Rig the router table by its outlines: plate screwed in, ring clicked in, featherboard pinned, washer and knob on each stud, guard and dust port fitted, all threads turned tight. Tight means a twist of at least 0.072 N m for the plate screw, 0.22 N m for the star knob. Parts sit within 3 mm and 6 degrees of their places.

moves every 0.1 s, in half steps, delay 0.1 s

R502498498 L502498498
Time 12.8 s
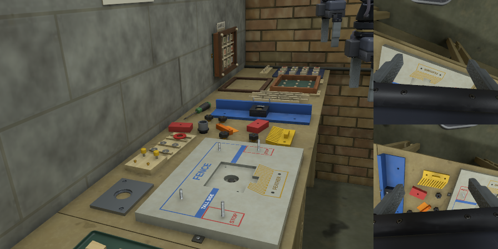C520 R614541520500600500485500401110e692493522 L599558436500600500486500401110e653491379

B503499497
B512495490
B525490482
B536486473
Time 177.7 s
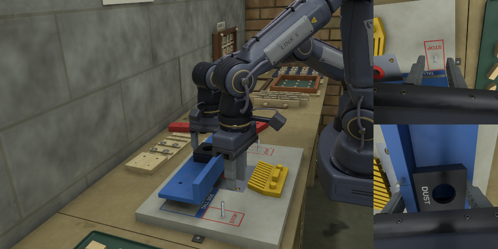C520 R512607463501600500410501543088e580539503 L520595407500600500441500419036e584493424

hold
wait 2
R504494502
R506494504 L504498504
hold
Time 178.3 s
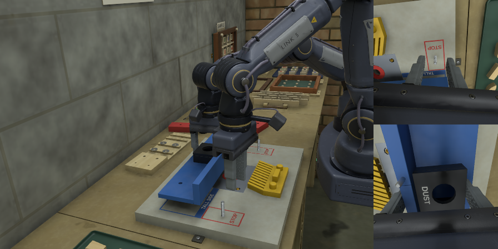C520 R512607463500600499410501543088e580538503 L520595407500600500441500419036e583493424

R504492504 L504496502
hold
hold
R502500502500502500500
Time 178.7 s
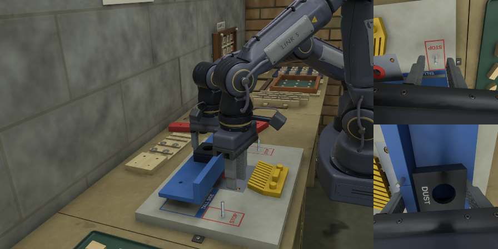C520 R512606463500600499410500543088e580538503 L520595408500600500441500419036e584493424

R502504502
R504504502
R504504502
R504504502
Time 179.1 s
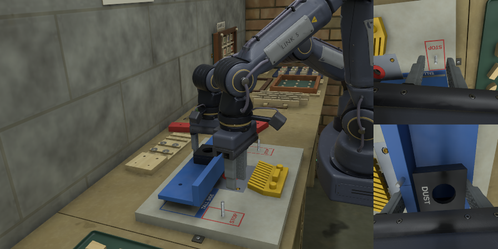C520 R512608464500600500410501543088e580538503 L520595408500600500441500419036e584493424

R502506500
R502502500
hold
hold
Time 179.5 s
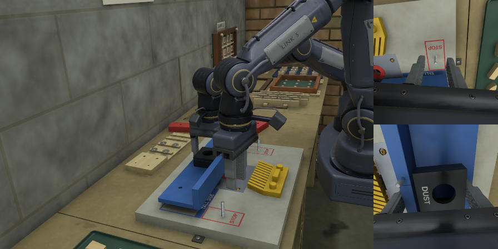C520 R512610463500600500410501543088e579539503 L520595408500600500441500419036e584493424

R504504502
R504514502
R504520502502500500500
R504516500
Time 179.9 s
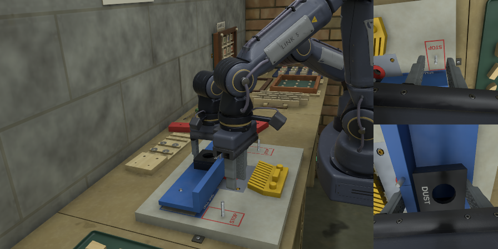C520 R512613464500600500410500543088e579539503 L520595408500600500441500419036e584493424

R504508500
hold
hold
R504498502500500500516
hold
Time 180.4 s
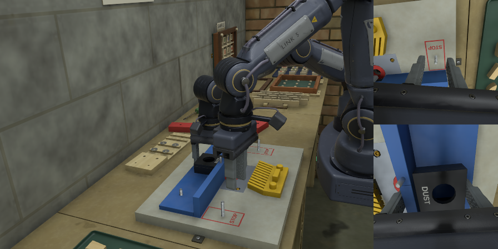C520 R512615463500600500410500543088e579540503 L520595408500600500441500419036e584493424

hold
hold
hold
hold
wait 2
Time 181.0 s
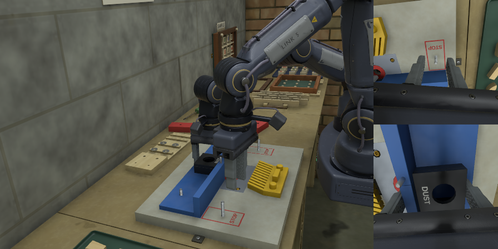C520 R512615463500600500410500543093e579540503 L520595408500600500441500419036e584493424

hold
hold
R502490502
R502474502
R504448502
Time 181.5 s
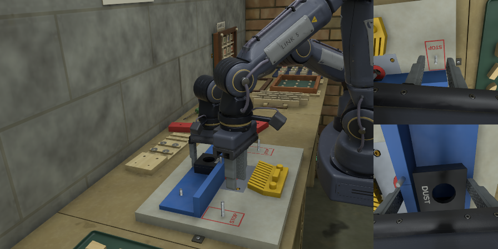C520 R512615464500600500410500543104e579540503 L520595408500600500441500419036e584493424

R506420502
R512414516500486500464 L500502508
R523434540500466500500 L494512518
R539458567500444500500e523422572 L481516542500500502500
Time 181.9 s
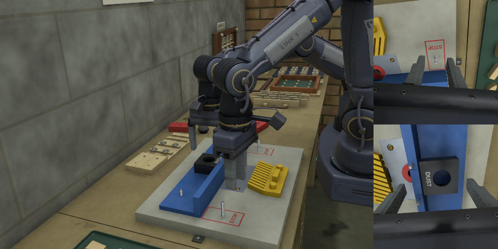C520 R513600465500600500408500540104e581534504 L520596408500600500441500419036e583493425

R552480591500424500500 L467516573502500502500
R558496601500414500500 L454514595502500504500
R562506607500410500500 L448514605502500504500
R564510605500408498500 L446512609502500504500
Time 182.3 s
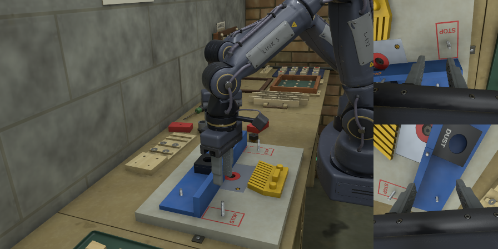C520 R523595483499600500401499488068e588517523 L513600422499600501441500419036e576495432

R562512605502408498500 L446512611504500504500
R562514607502408500500e538478601 L446512611504500504500e459524565
R560514603500410500500 L446510607502500504500e461526567
R560516603500410498500 L446508609502500504500e463530563
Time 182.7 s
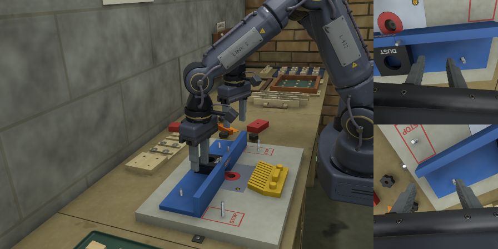C520 R536598505499600500431500427068e598509545 L501603446497600503441500419036e567499446

R560518603500410498500 L446510607504500504500e463534561
R560518601500412500500 L446510607504500506500
R558520601502412500500 L446510607
R560522603502408500500 L446512609504500504500
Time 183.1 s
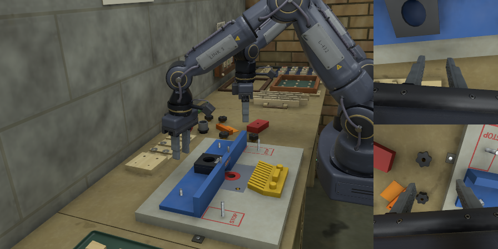C520 R549602528500600499492499400068e609506564 L488605470494600504441500419036e559506460

R558524603500410498500 L444512607504500504500
R554530595500418500500 L444512605504500504500
R549540583502426500500 L446514607502500504500
R535542559502446500500 L448516601502500504500
